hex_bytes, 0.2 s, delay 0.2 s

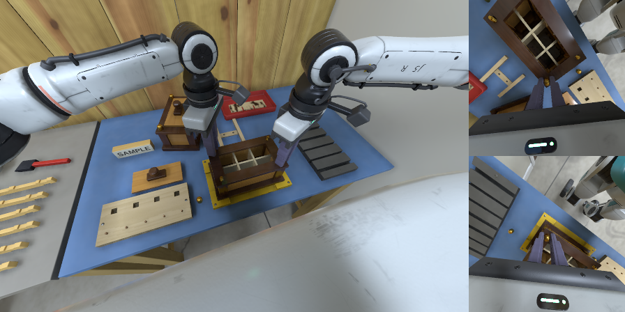R 137 361 254, 0 100 0, -72 0 -70, 17. L -64 361 290, 0 100 0, -23 0 -97, 16. Base. Head -19 54. Camera 1340, 0 81 59, 100 0 0

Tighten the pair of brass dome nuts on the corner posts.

8008008007FD803DB8FFF8008008007FC800DB7FFF800800800800800
